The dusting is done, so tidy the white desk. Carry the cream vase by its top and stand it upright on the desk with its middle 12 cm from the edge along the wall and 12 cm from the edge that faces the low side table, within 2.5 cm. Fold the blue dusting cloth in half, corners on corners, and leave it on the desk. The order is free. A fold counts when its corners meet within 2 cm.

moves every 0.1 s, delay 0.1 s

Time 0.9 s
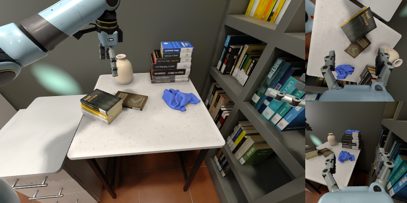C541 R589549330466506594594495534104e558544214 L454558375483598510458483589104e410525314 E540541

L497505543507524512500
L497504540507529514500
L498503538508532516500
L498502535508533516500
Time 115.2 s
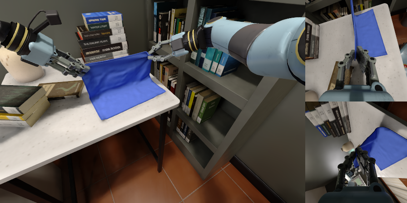C542 R497555377416544532529585457002e549512281 L444555347551573546537530412003e372523255 E515542

R508508490500493491500 L509507485508504505500
R507510490500494492500 L509509486508504505500
R507511490500496493500 L509510486508504504500
R507511490500496495500 L510511485509504504500
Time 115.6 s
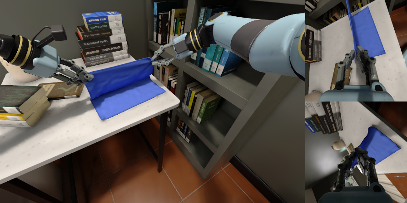C542 R500559373420554524543581461002e550511282 L448559341548570553530543415003e373527248 E515542

R507512489499497496500 L510512485509504504500
R507515489498498496500 L510515485508504504500
R507516489498498496500 L510517485507503503500
R506517489 L509518485507503503500
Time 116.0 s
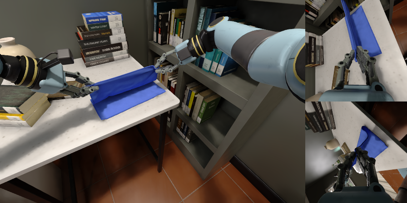C542 R503565369422560520550578461002e549516279 L452564335547566559523555420003e378534239 E515542

R506516491499500498500 L508518486508503504500
R505516492498500498500 L506517489508503505500
R504514494499501498500 L505515492507503505500
R503514495499502498500 L505514493507503504500
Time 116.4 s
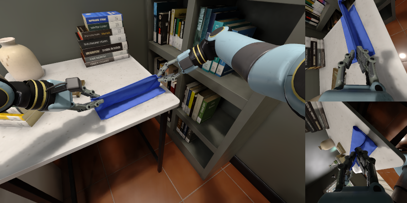C542 R508566363424562519552575459002e551514274 L458566328546562564515565426003e388536226 E515542

R502514495499502499500 L504513493506502504500
R502512497499502500500 L502512495505501504500
R502511497499502500500 L502510497504501503500
R501507498 L501506497503501502500
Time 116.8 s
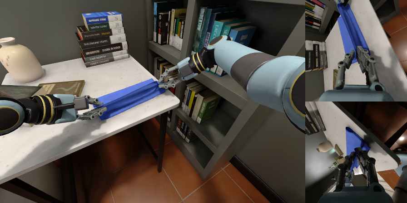C542 R509572361425563521551574457002e551517272 L459572326544559568509572432003e396539218 E515542

L500502498
hold
R501499501
hold
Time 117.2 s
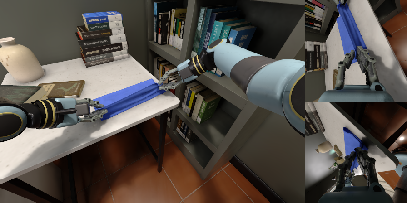C542 R507579363425564520552574457002e550523275 L457579328543558569509574433003e397546217 E515542

hold
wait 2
R500487499501498502500 L499486502497500497500
R501475499503496505500 L497473504494500495500
R501469499504495505500 L497469504491500494500
